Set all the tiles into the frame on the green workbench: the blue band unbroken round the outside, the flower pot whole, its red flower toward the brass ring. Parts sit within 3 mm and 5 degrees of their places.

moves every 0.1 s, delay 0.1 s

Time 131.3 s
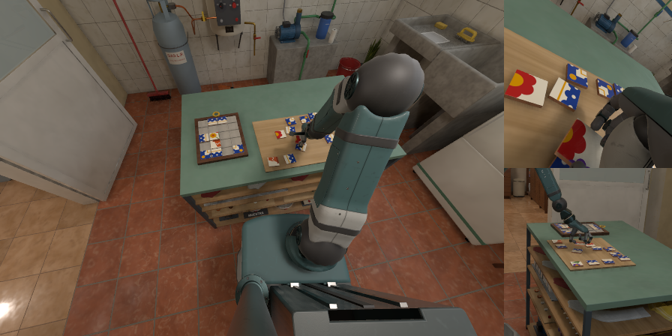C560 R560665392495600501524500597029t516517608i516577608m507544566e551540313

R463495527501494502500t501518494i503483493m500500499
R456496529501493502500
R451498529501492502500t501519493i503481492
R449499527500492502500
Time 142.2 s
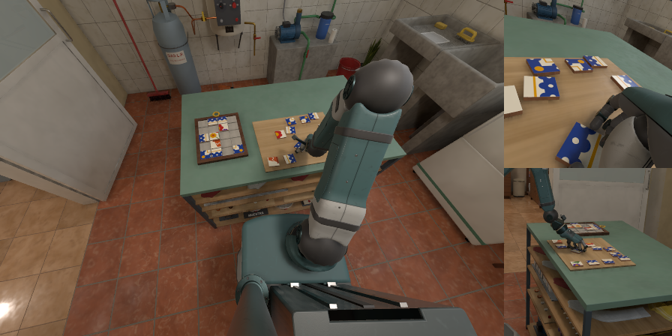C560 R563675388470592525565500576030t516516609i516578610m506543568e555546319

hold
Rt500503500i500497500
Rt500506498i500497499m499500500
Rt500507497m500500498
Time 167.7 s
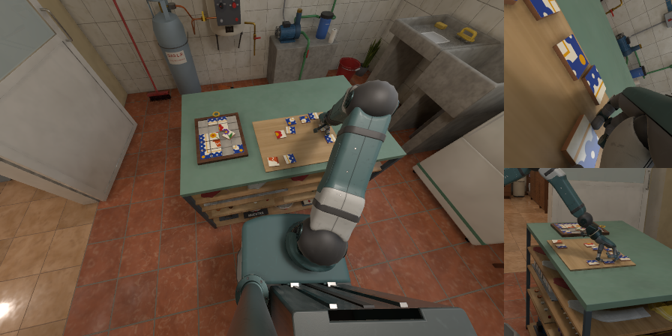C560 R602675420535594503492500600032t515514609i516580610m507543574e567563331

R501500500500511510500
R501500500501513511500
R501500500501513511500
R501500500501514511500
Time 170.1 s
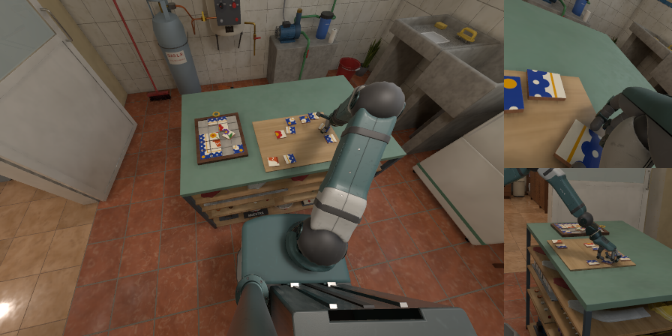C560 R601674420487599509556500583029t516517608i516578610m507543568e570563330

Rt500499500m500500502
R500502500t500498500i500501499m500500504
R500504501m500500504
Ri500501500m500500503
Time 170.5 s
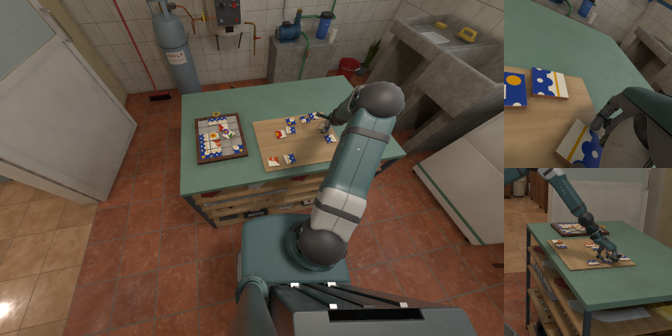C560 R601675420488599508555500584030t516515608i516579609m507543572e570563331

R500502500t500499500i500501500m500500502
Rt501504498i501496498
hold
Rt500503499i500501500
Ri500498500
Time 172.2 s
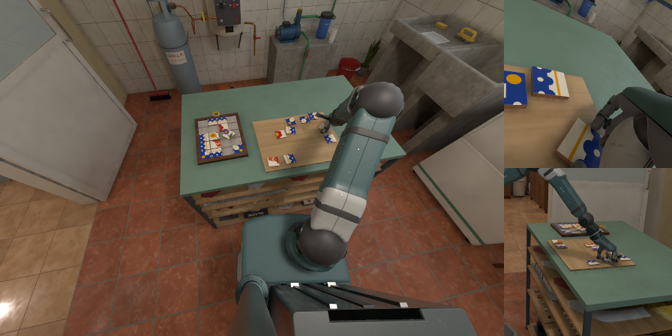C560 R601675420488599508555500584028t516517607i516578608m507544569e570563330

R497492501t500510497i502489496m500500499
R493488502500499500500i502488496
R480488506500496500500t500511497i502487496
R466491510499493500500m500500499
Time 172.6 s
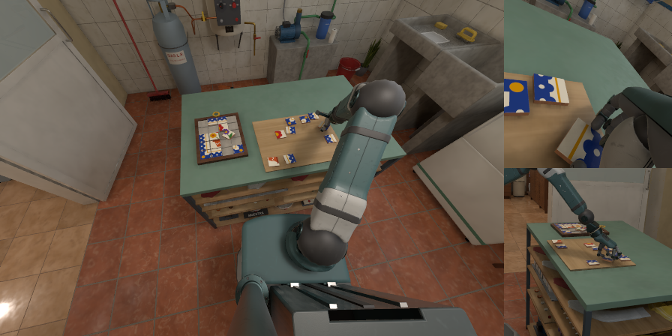C560 R597671421488599508553500585028t517518607i516578608m507544568e568560330

R455494512499492500500
R450495512500491500500t500513496i502485495
R447496510500491500500
R445497509500491500500
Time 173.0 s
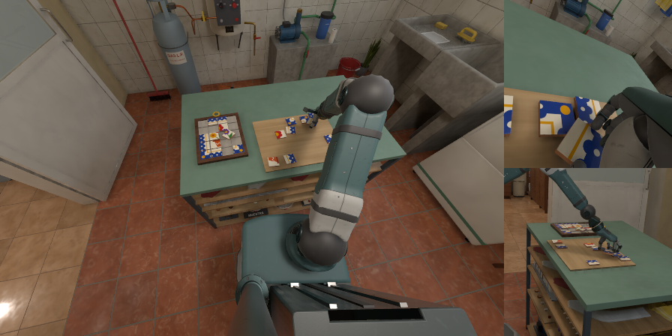C560 R578669425487599506542500591028t517518608i516578608m507544567e559559331

R444498507500490500500t500514495i503484494m500500499
R444498505500490500500
R445498503500491500500t500515495i503482494
R445498502500491500500
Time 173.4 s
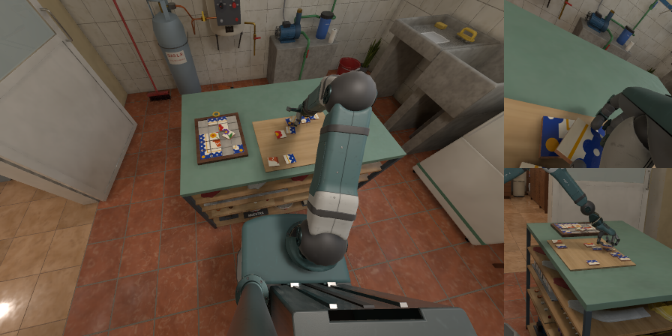C560 R556668427487599504529500596028t517518608i517578608m507544567e550557332

R444499500500491500500t500516494m500501499
R444499498500490500500t500517494i503481493
R444499496500490500500
R445500494500491500500t500518494i503479492m500500499
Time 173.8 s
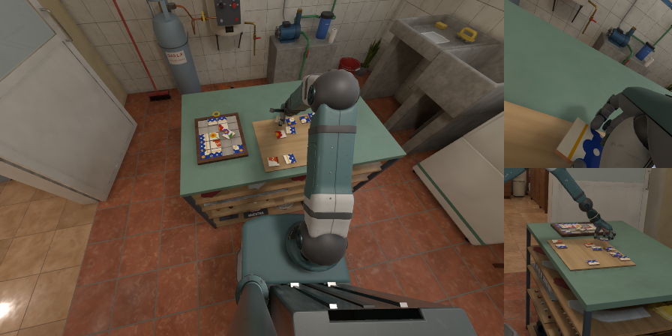C560 R533668427487599502515500599028t517518608i517578608m507545566e541557331

R445500491500491501500
R445500490500491500500t500519493i502478491m500500499
R445500488500490500500
R446501486500490500500t500521492m500500499
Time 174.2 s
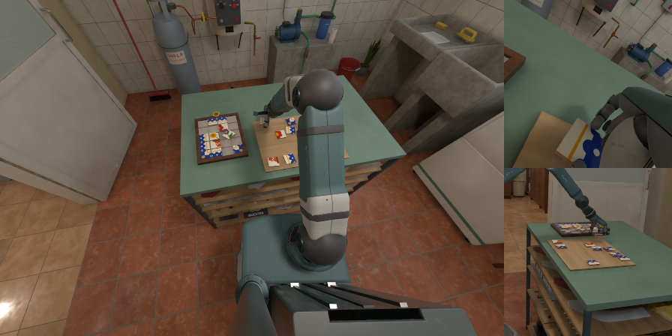C560 R514668423486599500503500600028t517518608i516578608m507545565e534556330

R447502484500490500500t501521492i504477491
R447502482500491500500
R449502481500491501500t501522491i505476490m500500499
R453502481500491501500
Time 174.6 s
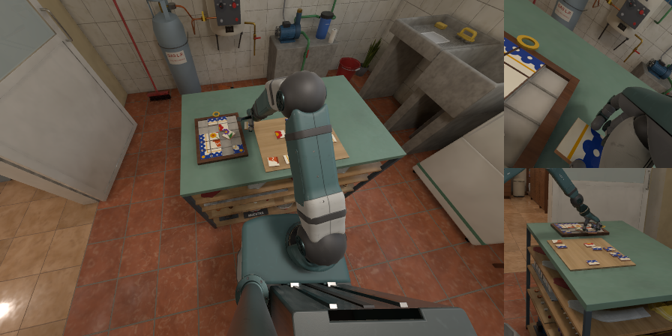C560 R490669415486599498488500599028t517518608i517578608m507545564e523556328

R460502483500492500500
R469503486500494500500
R479504490500496500500
R487504493
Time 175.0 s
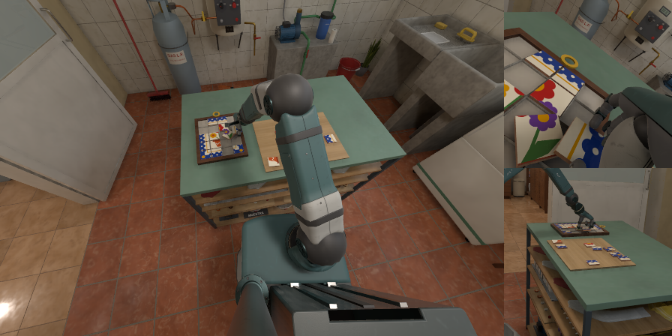C560 R477670409487599497479500598028t517518608i519578609m507545563e518556326

R493502496500499501500
hold
hold
hold
R501502500
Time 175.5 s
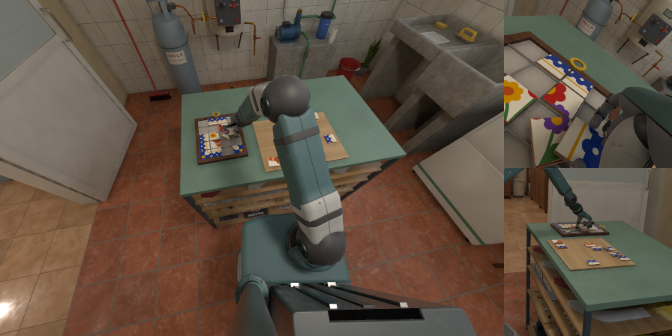C560 R475671408486599497478500598028t517518608i519578609m507545563e517556326

R502505500
R502507500
R501508500
R500507500
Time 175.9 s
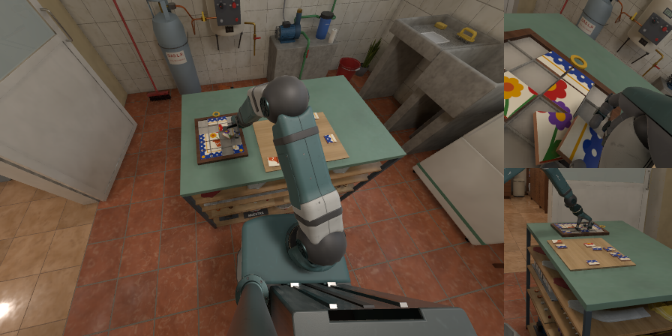C560 R476672409486599498478499598028t517518608i519578609m507545563e517557327

R500508500t501521492i500477491
Rt501517494i500481493m500501499
Rt500514495i500483494
Rt500512496i502484495
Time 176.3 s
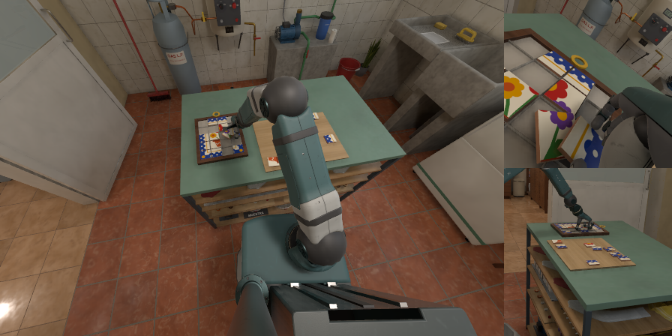C560 R475673409486599498478499598028t518519607i516579608m507545563e516558327

R502506499499500500500t499510497i501486496
hold
Rt499509497i502487496
Rt499511497i502485495m500499501
R502506500t500518495i504478492
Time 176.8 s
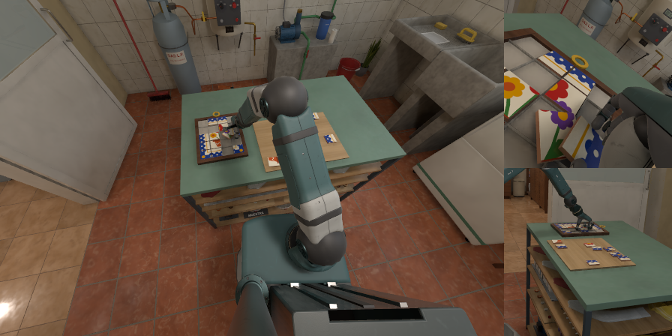C560 R475673409486599498478499598029t518518607i516579608m507546562e517558327

R501505499499500499500t500521493i504475490
R501500499500497498500t500522493
R499495498500495496500
R499495498500496497500
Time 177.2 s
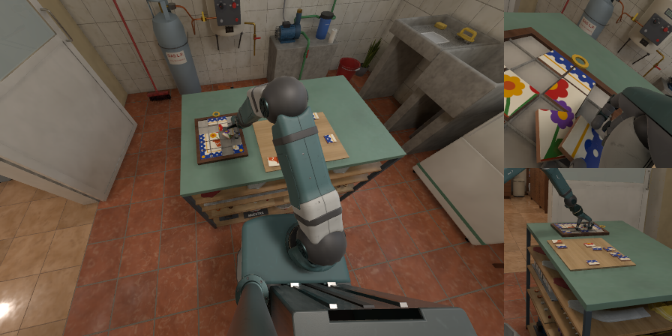C560 R476673408488599497475500597028t518518607i516579608m507545563e517557326

R500498500
R501504500
R500507501
R500506500
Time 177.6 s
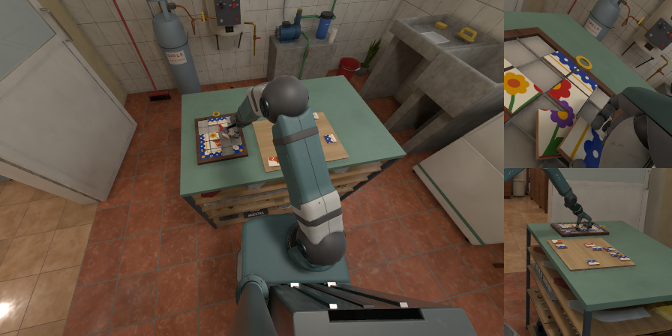C560 R476672408490599497473500596028t518518608i516579608m507545563e516557326

R500506500t500521492i504477491m500501499
Rt499517494i503481494
Rt499514495i503483495
R500506500t498512496i502485496
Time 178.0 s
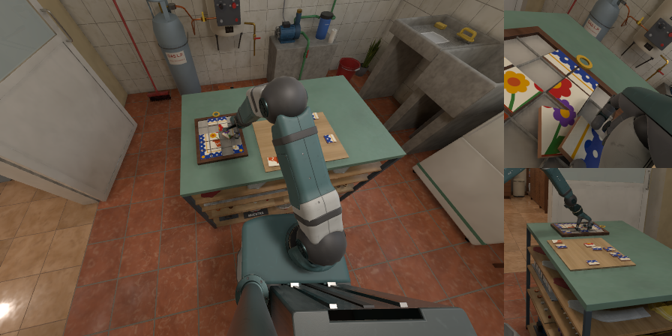C560 R475673408490599498473500596029t518518607i516579608m507546562e516558327

Rt498511496i502486496
Rt498510497i501487497
Rt499509497i502488497
Rt499508498
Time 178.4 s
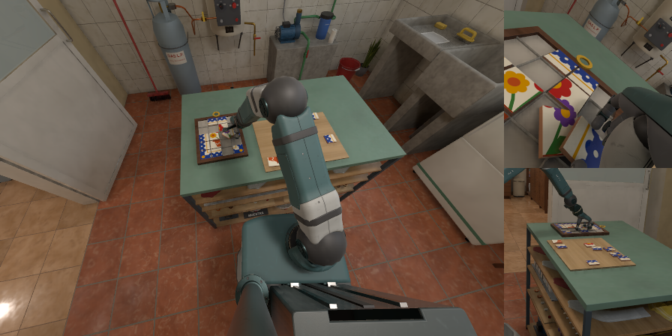C560 R475673408490599498473500596029t517518607i516579608m507546562e516558327

Rt499513497i503483495m500499501
Rt500521494i504476491
R500503499t500522493i504475490
R500497499499501501500
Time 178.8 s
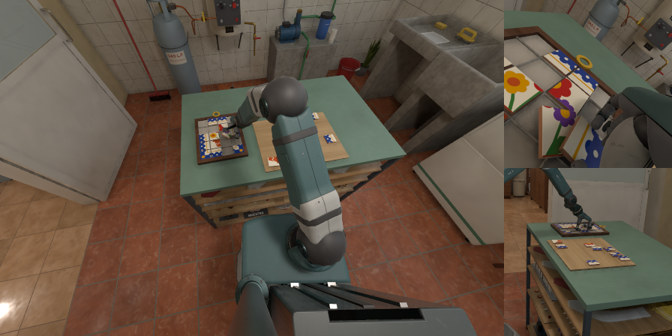C560 R475673408490599498473500596028t517518607i517578608m507545563e516558327

R500495500
R500497500t501523491
R500501500
R500505500500500500500
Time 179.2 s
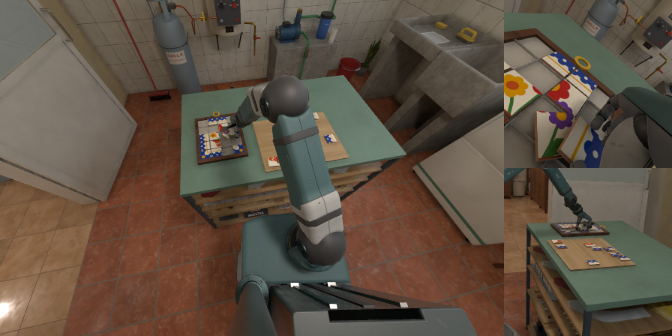C560 R475672408489599497474500597028t517518608i517578608m507545563e517557326

R500506500
R500506500
R500507500t499519493i503479492m500501499
Rt498516494i502482494
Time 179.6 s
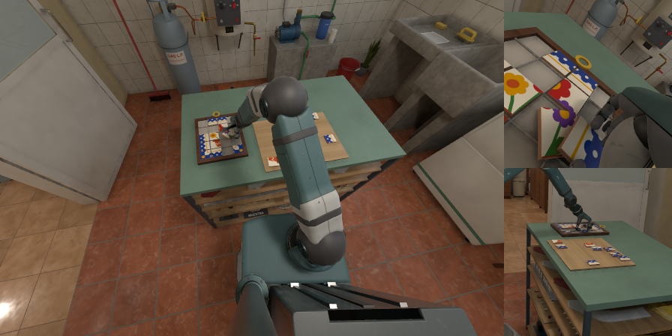C560 R475673409489599497474500597028t517518608i517578608m507545563e516558327

Rt498513495i502484495
Rt499512496i502485496
Rt499510497i502486496
Rt499509497i502487496
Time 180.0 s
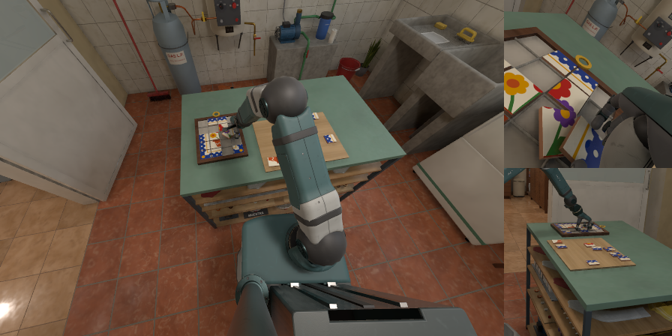C560 R475673409489599498474500597029t517518607i516579608m507546562e516558327

hold
Rt499505499i501493499
Rt500501500i500499500
Rt500498501i500502504
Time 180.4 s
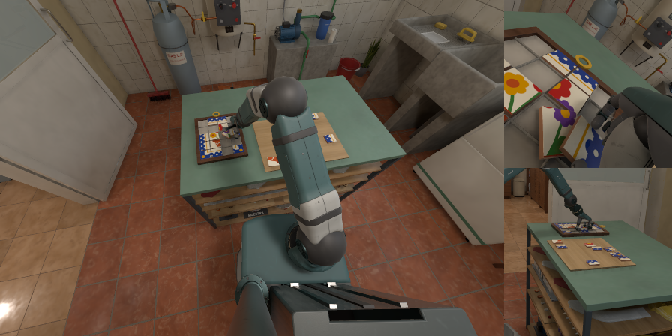C560 R475673409489599498474500597029t516518606i517579608m507546562e516558327

Rt500498501i499502504
hold
hold
R500499500
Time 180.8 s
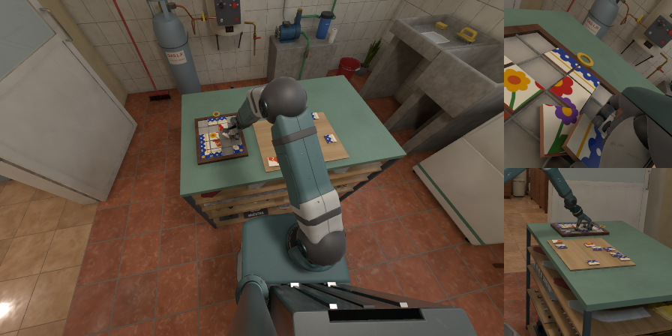C560 R475674408489599497474500597033t516516607i516582612m507546562e516558327

R500498500
R500494500
R501489500500501501500
R501488501500502502500i501499500
R501492502500503502500
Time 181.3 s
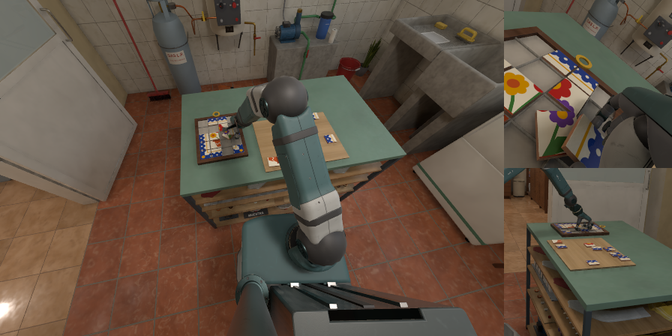C560 R475671408488599497475500597032t516516607i516581612m507546562e517556326

R500497501t499498502i500498498m500499505
R500499500499501501500i499499498m500498507
Rm500498507
Rm500499507
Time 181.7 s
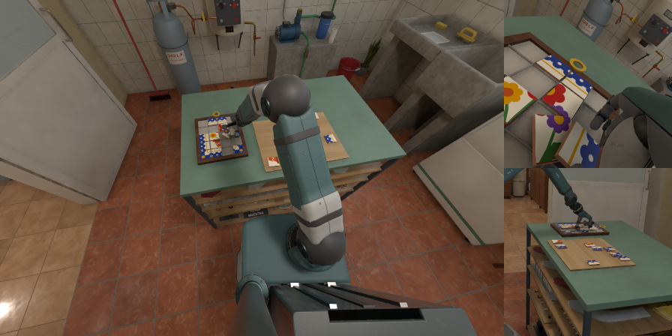C560 R475670408487599497478500598032t516514609i516580610m507544568e517556325

R500500501500500500500
R500501501
R501504501500499499500
R501506501m500500501
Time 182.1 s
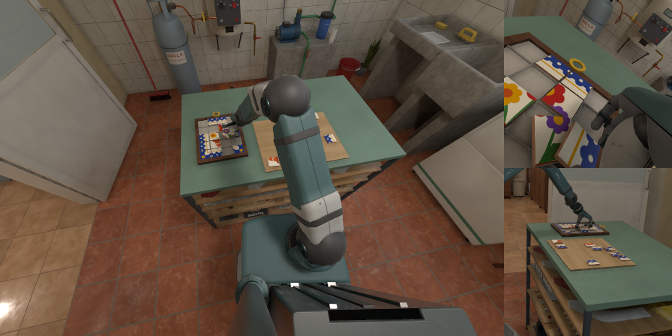C560 R475670409487599497478500597032t516514609i515580610m507543573e517556326

R501507500501499499500
R500506500
R500504500
hold
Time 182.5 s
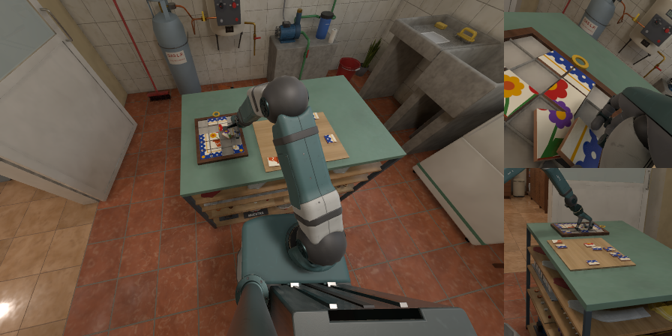C560 R476673409488599497476500597032t516514609i515580610m507543574e517558327

hold
Rt501503497i501498497
Rt500504500i501495499m500500499
Rt500502498i500498498m499500500
Rt500504499i500497499m500500499
Rt500503499m500500498
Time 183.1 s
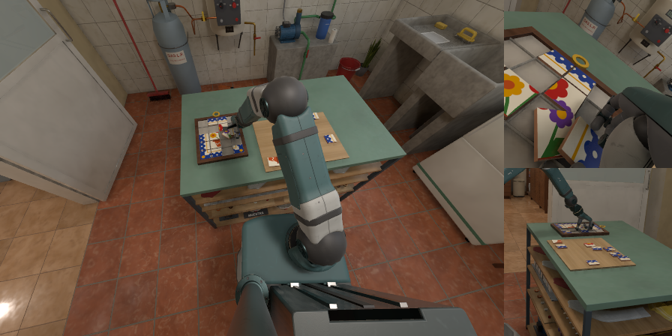C560 R476673409488599497476500597029t516517607i516577608m506543573e517558327

Rm500500497
hold
R500501500500501500500m500500498
R500501499500501501500t500503499i500497499m500500498
R499501499i501496499
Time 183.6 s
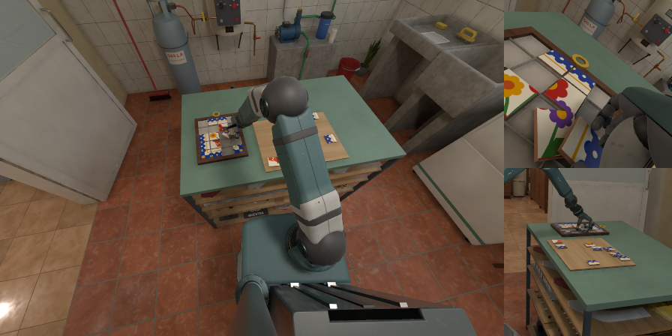C560 R476673409487599497477500597029t516517607i516578608m506543570e517558327

R499501499499501501500t501505498i501494498m500501498
Rm500501498
Rm500500497
Rt500503499i501495499m500500497
